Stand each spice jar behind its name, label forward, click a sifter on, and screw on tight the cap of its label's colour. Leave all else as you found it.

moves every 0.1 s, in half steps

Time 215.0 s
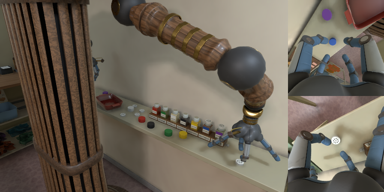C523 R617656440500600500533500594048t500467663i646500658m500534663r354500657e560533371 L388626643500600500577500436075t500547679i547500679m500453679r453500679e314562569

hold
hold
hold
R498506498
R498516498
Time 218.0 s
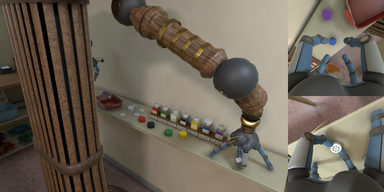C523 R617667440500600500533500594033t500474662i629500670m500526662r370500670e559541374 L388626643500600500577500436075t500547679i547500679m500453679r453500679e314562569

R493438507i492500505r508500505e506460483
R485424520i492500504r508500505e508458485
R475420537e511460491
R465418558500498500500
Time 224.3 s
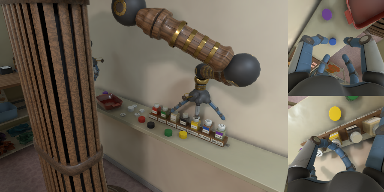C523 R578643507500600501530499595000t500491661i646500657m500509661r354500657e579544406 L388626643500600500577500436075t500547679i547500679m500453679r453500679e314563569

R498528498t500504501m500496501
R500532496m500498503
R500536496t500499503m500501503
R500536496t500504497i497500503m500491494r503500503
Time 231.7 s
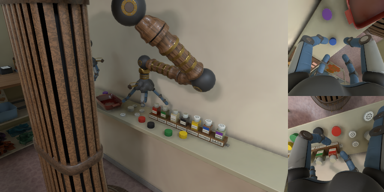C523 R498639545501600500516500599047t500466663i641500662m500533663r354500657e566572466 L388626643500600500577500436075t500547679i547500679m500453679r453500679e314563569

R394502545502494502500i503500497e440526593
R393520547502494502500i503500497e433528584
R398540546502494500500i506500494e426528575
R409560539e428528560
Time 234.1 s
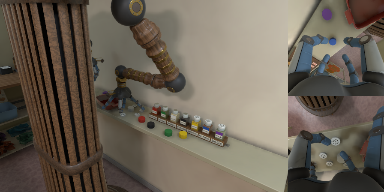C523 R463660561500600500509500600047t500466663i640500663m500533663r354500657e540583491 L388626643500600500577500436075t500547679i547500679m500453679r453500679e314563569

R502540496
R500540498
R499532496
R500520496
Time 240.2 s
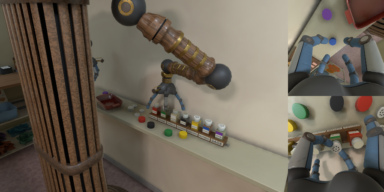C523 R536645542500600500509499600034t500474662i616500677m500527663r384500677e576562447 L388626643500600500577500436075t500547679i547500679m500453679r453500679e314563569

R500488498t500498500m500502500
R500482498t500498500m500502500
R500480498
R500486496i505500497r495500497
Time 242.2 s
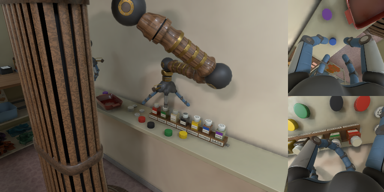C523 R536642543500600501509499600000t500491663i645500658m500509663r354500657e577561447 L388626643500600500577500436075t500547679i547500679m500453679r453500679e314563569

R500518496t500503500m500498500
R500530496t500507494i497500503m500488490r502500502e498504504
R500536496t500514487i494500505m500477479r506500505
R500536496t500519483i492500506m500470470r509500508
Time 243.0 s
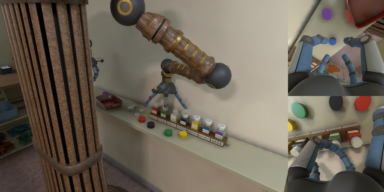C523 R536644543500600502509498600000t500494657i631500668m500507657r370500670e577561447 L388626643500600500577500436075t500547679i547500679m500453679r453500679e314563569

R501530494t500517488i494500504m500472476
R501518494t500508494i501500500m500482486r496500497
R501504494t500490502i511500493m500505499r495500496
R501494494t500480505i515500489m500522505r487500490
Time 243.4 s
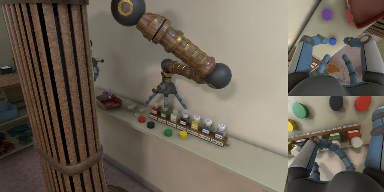C523 R536644543500600501509499600000t500489657i635500666m500508656r369500670e577561447 L388626643500600500577500436075t500547679i547500679m500453679r453500679e314563569

R501484494t500479506i514500489m500524506r487500489
R499482494t500481506
R499490496t500492502r492500493
Rt500498500r491500492
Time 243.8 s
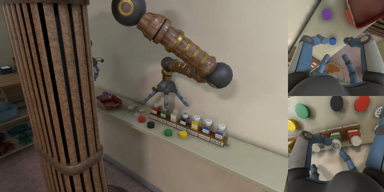C523 R536641542500600501509499600042t500468663i646500658m500530663r359500662e577561447 L388626643500600500577500436075t500547679i547500679m500453679r453500679e314563569

Rr492500493
R500502498t500501500r497500497
R500504498t500501500
R500508498
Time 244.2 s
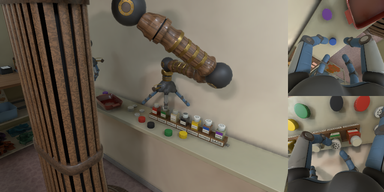C523 R536642543500600500509500600041t500470663i646500658m500530663r354500658e577561447 L388626643500600500577500436075t500547679i547500679m500453679r453500679e314563569

R500510496
R500512496
R500512496
R500508498
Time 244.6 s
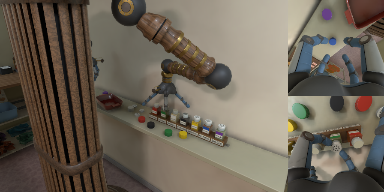C523 R536645542500600500509500600041t500470663i646500658m500530663r354500657e577562447 L388626643500600500577500436075t500547679i547500679m500453679r453500679e314563569

R500502498
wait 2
R500500498t500506500m500494500
R500502498t500511500m500489500
Rt500503499i499500501m500496498r501500501
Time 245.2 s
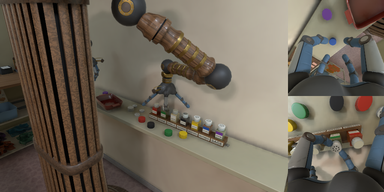C523 R536645543500600500509500600033t500474664i646500658m500527664r354500657e576562447 L388626643500600500577500436075t500547679i547500679m500453679r453500679e314563569

Rt500503496i493500506m500492494r507500506
Rt500507493m500487489
Rt500508494i492500506r508500506
R500496496t500509495i492500506m500486492r508500506
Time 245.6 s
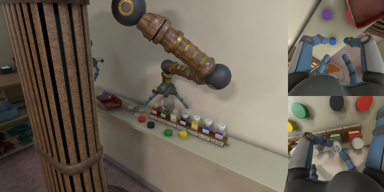C523 R536645543500600500509500600032t500474662i639500663m500526661r361500663e576562447 L388626643500600500577500436075t500547679i547500679m500453679r453500679e314563569

R499492496t500509495i492500506r508500506
R500488498i492500505r508500505
R500488498i492500505r508500505
Ri492500505r508500505
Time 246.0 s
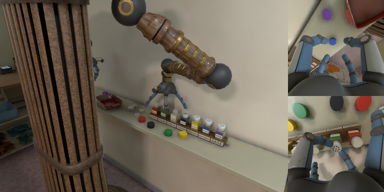C523 R536643543500600501509499600032t500474662i629500670m500526662r371500670e577562447 L388626643500600500577500436075t500547679i547500679m500453679r453500679e314563569

R500496496i492500505r508500505
Ri492500504r509500505
hold
hold
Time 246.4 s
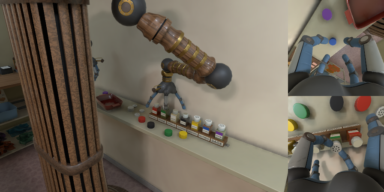C523 R536643543500600500509499600032t500474662i619500676m500526662r381500676e577561447 L388626643500600500577500436075t500547679i547500679m500453679r453500679e314563569

Ri496500501r502500501
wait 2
R500502498
R500506498
R498508498
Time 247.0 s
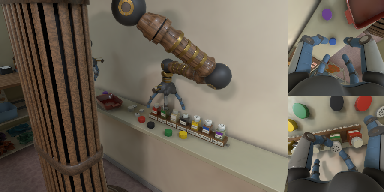C523 R536644543500600500509500600032t500474662i615500677m500526662r382500677e577562447 L388626643500600500577500436075t500547679i547500679m500453679r453500679e314563569

R499508496
R500504496
hold
hold
Rt500505497m500493496
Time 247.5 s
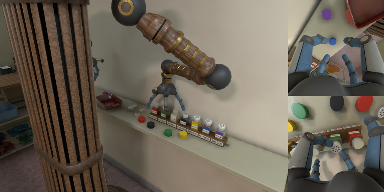C523 R536645542500600500509500600032t500474662i615500677m500526662r382500677e576562447 L388626643500600500577500436075t500547679i547500679m500453679r453500679e314563569

R500498498t500500501m500499500
R500496498t500499500m500501500
R498492498t500498500m500501500
R494482501500504500500t500498499m500502499
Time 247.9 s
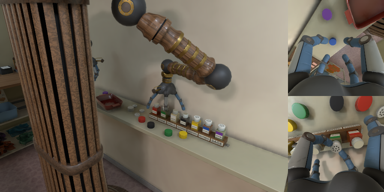C523 R536644543500600500509500600036t500472663i615500677m500528663r382500677e576562447 L388626643500600500577500436075t500547679i547500679m500453679r453500679e314563569

R487474508500512500500t500497499i502500499m500502499r498500499
R467474526500526500500t500495500i514500493m500506500r486500492e485518536
R446480544500542500500i517500491r480500488e469536557
R428490560500558500500i521500488r480500487e446554574
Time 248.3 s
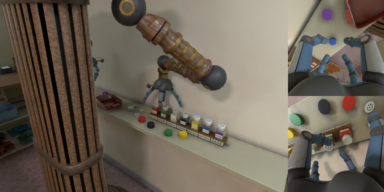C523 R529639549500600500529500596045t500468663i626500671m500532662r370500670e573566454 L388626643500600500577500436075t500547679i547500679m500453679r453500679e314563569

R417496570500568500500t500499500i514500491r486500490e429564582
R410500574500570500500i512500491r492500493e421560587
R410504574502568498500r495500496e417554584
R417522568502566498500r495500496e416546574
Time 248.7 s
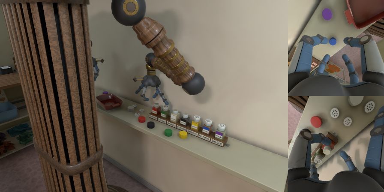C523 R509639566500600499574500567047t500467663i642500661m500534663r358500662e556579473 L388626643500600500577500436075t500547679i547500679m500453679r453500679e314563569

R426542561502560498500i503500497e420540561
R446562544504542499500r497500497e435532536
R467572526504526500500i502500498e456524515
R487554510504512500500i504500496
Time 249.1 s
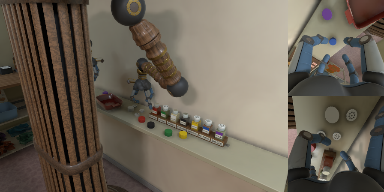C523 R496652576500600498593500538047t500467663i643500661m500534663r354500658e541587483 L388626643500600500577500436075t500547679i547500679m500453679r453500679e314563569

R500530502
R502512498
hold
hold
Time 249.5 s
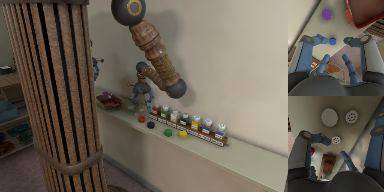C523 R496656577500600500593500537047t500467663i643500660m500534663r354500657e540588482 L388626643500600500577500436075t500547679i547500679m500453679r453500679e314563569

hold
hold
hold
R500506498
R500518498
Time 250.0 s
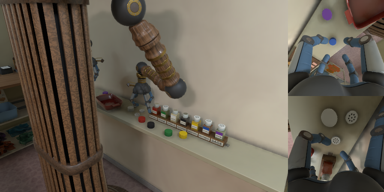C523 R496658577500600500593500537047t500467663i643500660m500534663r354500657e540588482 L388626643500600500577500436075t500547679i547500679m500453679r453500679e314563569

R500530498
R500538496
R500540496
R500540496e494502503
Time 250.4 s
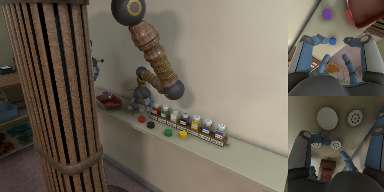C523 R496666577500600500593500537047t500467663i643500660m500534663r354500657e537590481 L388626643500600500577500436075t500547679i547500679m500453679r453500679e314563569

R500532498
R500520498
hold
R500502496
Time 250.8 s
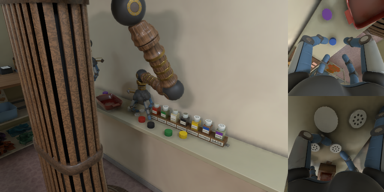C523 R496670577500600500593500537047t500467662i643500660m500533662r354500657e537590481 L388626643500600500577500436075t500547679i547500679m500453679r453500679e314563569

Rt500499501
Rm500501501
Rt500501501i503500497m500498501
R500500496t500507501m500492501
R500498498t500511501m500489501
Rt500510500m500489500
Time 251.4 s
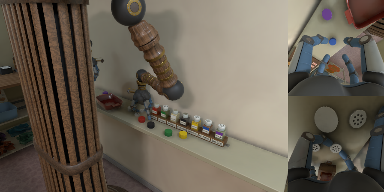C523 R496670577500600500593500537034t500473663i642500661m500527663r354500657e537590481 L388626643500600500577500436075t500547679i547500679m500453679r453500679e314563569

Rt500500499m500499500
R500502496t500501497i502500498m500497496r503500503
Rt500503496i497500502m500494495r507500506
Ri493500505r507500506
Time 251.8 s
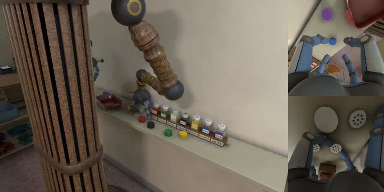C523 R496670577500600500593500537033t500474662i640500663m500526662r356500660e537590481 L388626643500600500577500436075t500547679i547500679m500453679r453500679e314563569

Ri493500505r508500506
Ri494500505r508500506
Rt500503499i495500504r508500506
R502500496
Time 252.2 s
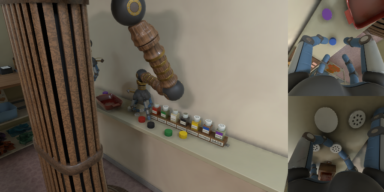C523 R496669577500600501593500537033t500474662i635500667m500526662r362500664e537590481 L388626643500600500577500436075t500547679i547500679m500453679r453500679e314563569

R502488496i494500504r508500506
R500472496
R500440498t500504498m501495498r508500505e515488510
R502412496i497500502e525480513
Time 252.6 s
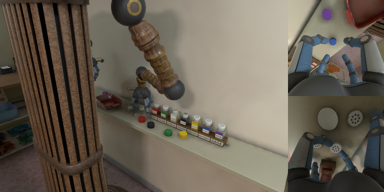C523 R496662577500600500593499537033t500474663i629500671m500526662r371500671e538589481 L388626643500600500577500436075t500547679i547500679m500453679r453500679e314563569

R514398486500494500500i496500502r505500503e532478506
R532396472500486500500m500495497r505500503e541476493
R555406450498476500500e558472471
R577424431498466500500i496500502e569468448
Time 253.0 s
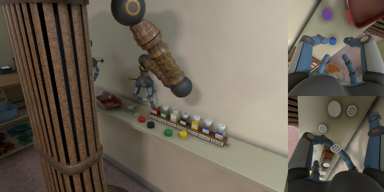C523 R503641571501600501589499546033t500474663i625500673m500526662r377500674e548584477 L388626643500600500577500436075t500547679i547500679m500453679r453500679e314563569

R590454421498460500500e572466426
R595482417498458500500i495500502e569464416
R597496415496456501500e565458411
R597500415496456501500i496500502e562452409
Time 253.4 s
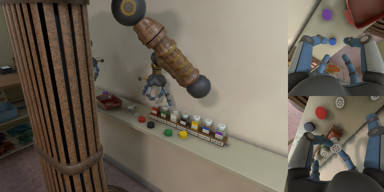C523 R523635554500600501569499572033t500474663i620500675m500526662r378500675e563576457 L388626643500600500577500436075t500547679i547500679m500453679r453500679e314563569

R595502415498458500500i496500502e556446406
R593506417498458500500e550444407
R586512426498462500500e538448420
R570514436498470500500
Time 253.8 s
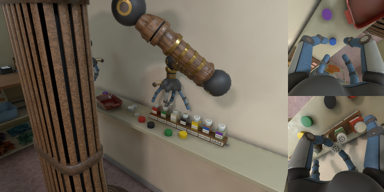C523 R544636537500600501543499590033t500474663i616500677m500526662r378500675e574565436 L388626643500600500577500436075t500547679i547500679m500453679r453500679e314563569

R546512457498480500500
R523508479498490500500
R509502493
hold
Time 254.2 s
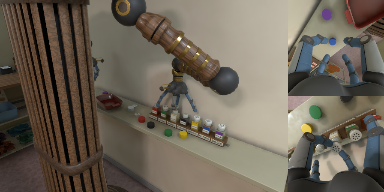C523 R550638531500600500534500594033t500474663i616500677m500526662r378500675e576561430 L388626643500600500577500436075t500547679i547500679m500453679r453500679e314563569

R500500498500500500500
hold
hold
hold
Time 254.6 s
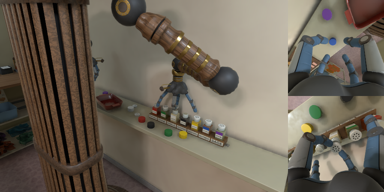C523 R550639531500600500534500594033t500474663i616500677m500526662r378500675e576561430 L388626643500600500577500436075t500547679i547500679m500453679r453500679e314563569

hold
R498498498
hold
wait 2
R500504496
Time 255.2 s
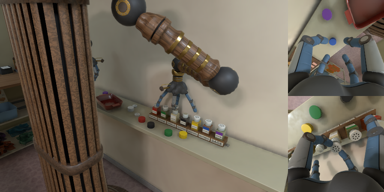C523 R550638531500600500534500594033t500474663i616500677m500526662r378500675e576561430 L388626643500600500577500436075t500547679i547500679m500453679r453500679e314563569

R502508496
R502512496
R500516496
R500518496
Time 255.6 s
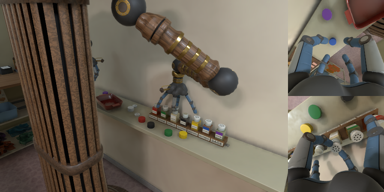C523 R551641531500600500534500594033t500474663i616500677m500526662r378500675e575562429 L388626643500600500577500436075t500547679i547500679m500453679r453500679e314563569

R500518498
R500514498
R498508498
R500504498
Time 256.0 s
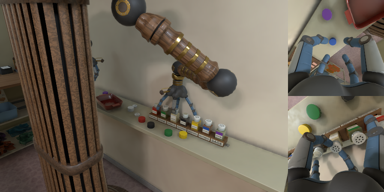C523 R550645531500600500534500594033t500474663i616500677m500526662r378500675e574563429 L388626643500600500577500436075t500547679i547500679m500453679r453500679e314563569

hold
hold
Rt500503498m499496498
Rt500501499m500499499
